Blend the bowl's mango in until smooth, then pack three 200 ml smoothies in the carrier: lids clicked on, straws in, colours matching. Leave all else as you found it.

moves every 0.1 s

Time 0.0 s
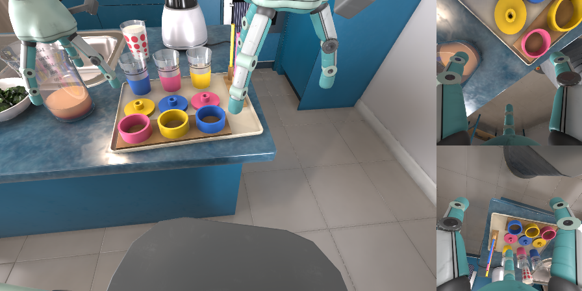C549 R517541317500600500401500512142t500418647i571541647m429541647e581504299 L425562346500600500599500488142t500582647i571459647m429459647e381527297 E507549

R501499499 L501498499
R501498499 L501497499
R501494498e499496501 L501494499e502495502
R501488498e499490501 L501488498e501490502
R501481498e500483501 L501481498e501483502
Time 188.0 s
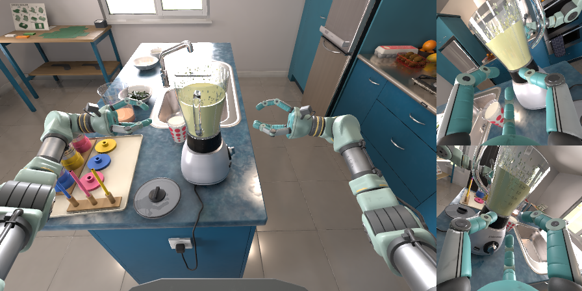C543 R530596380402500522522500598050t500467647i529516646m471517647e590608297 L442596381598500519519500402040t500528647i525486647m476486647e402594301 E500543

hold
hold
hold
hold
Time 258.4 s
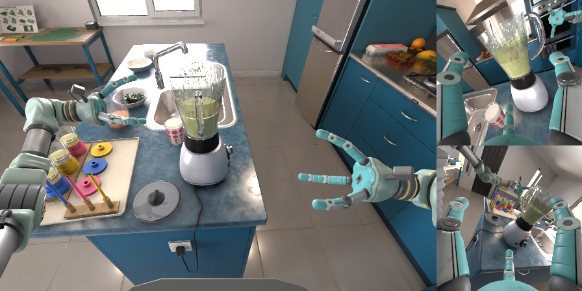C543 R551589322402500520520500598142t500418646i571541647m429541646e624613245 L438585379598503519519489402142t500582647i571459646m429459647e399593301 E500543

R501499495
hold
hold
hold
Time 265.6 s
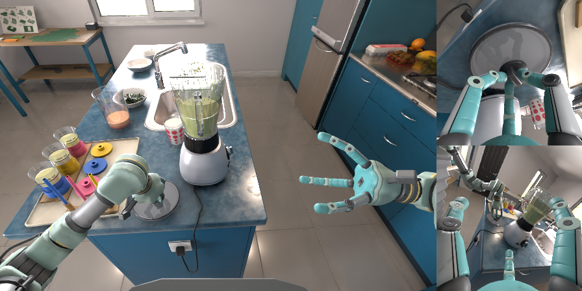C543 R551589321402500520520500598142t500418646i571541647m429541646e623613244 L448650347501593537400500501016t500524647i510493645m489494647e401620278 E500543

Li499502502m505503500
Li499502502m505503500
Li498502501m505503500
Li498502501
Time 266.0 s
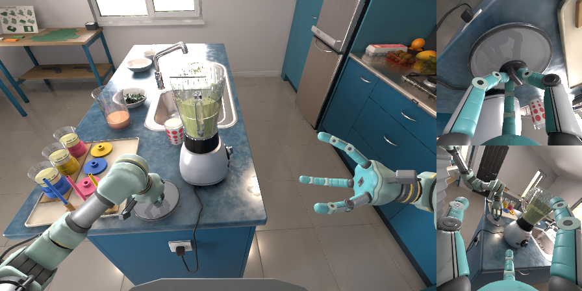C543 R551589321402500520520500598142t500418646i571541647m429541646e623613244 L448650347501593537400500501010t500524647i507495646m493497648e401620278 E500543

Li497502501
Lt500490496i491506494m514507491
Lt500475487i474515477m531517473
Lt500463476i463522456m542523451
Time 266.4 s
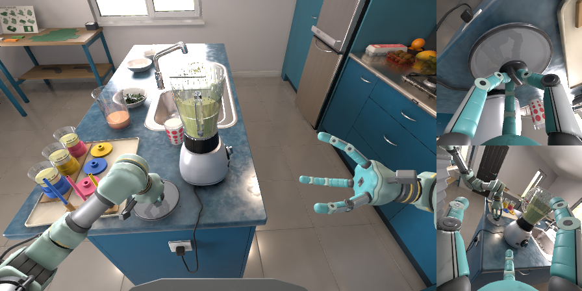C543 R551589321402500520520500598142t500418646i571541647m429541646e623613244 L448650347500593537400500501005t500521646i505498645m494498647e401620278 E500543

Lt500470482i467518466m538520461
L499495498t500473485i470517471m535519466
L499488498e501497505
L498473498i470517471e497489513
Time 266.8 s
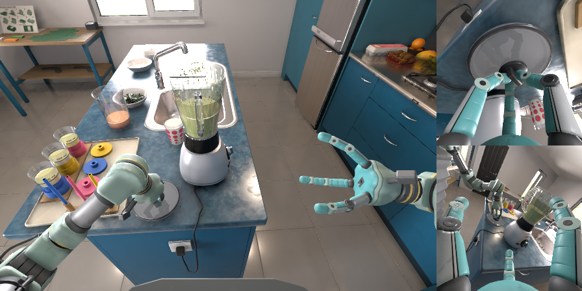C543 R551589320402500520520500598142t500418646i571541647m429541646e623613244 L448650346500593537400500501004t500520645i504498645m495498647e401620278 E500543

L498457498e493478522
L497443498e486464530
L497434497e482452535
L496429497t500470481i467519465m538521459e479442536
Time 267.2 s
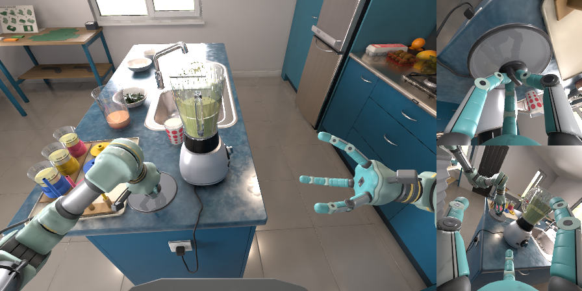C543 R551589320402500520520500598142t500418646i571541647m429541646e623613244 L447635346500593538400500501004t500520645i504498645m495498647e397611285 E500543

L497427496t500467478i464520459m540522453e479435535
L496427496t500464474i462522453m543523446e479429532
L497426496t500464475e479421529
L496425496m542524447
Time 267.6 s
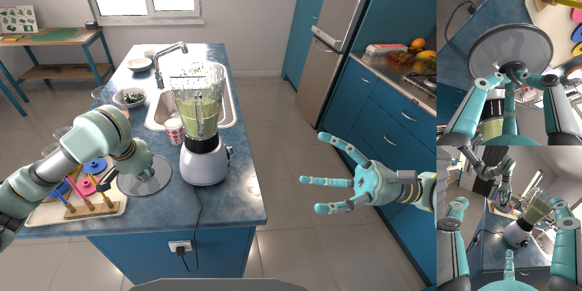C543 R552589320402500520520500598142t500418646i571541647m429541646e624613244 L447614346500593538400500501003t500519645i504498645m495498647e390591295 E500543

L496421495
L496417495
L496412495
L496410495
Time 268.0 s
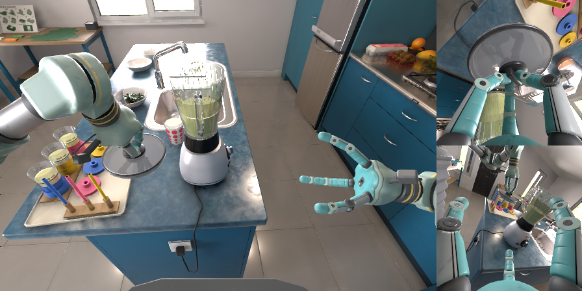C543 R552589320402500520520500598142t500418646i571541647m429541646e624613244 L446589345500593538400500501003t500519645i504498645m495498647e386565300 E500543

L496408495e498413497
L496407495e501412491
L496407495e503413485
L497409496e508418482
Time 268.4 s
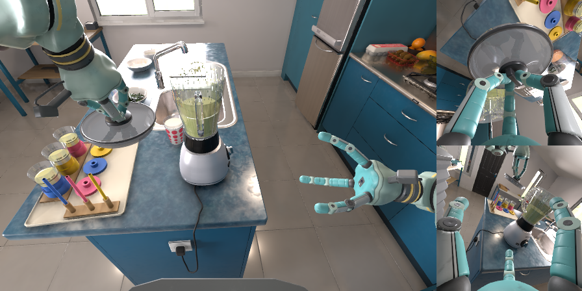C543 R552589320402500520520500598142t500418646i571541647m429541646e624613244 L445562344500593537400500501003t500519645i504498645m495498647e386538298 E500543

L500412498500500499500e514425482
L508425507e524435489
L520441519
L535462535
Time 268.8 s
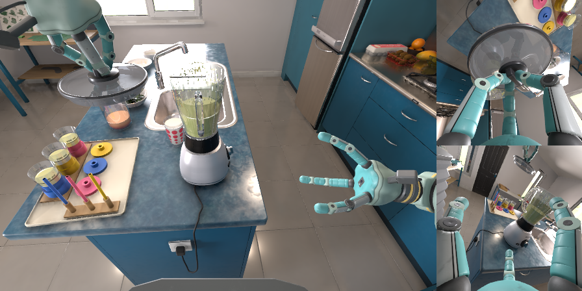C543 R552589320402500520520500598142t500418646i571541647m429541646e624613244 L446538345501593537400500501003t500519645i504498645m495498647e391517295 E500543

L548480548501499500500
L557493557
L562500561
L563502562
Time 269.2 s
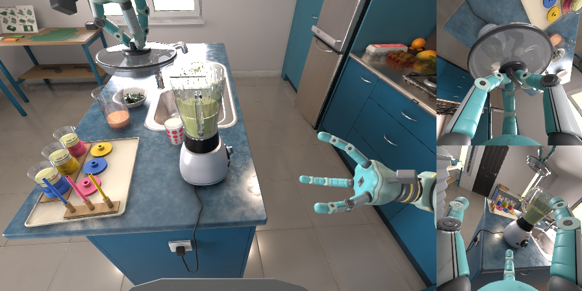C543 R552589321402500520520500598142t500418646i571541647m429541646e624613244 L459534359500593537400500500003t500519645i504498645m495498647e410513305 E500543

L562502561
L557507556501499500500
L550515548
L538524536
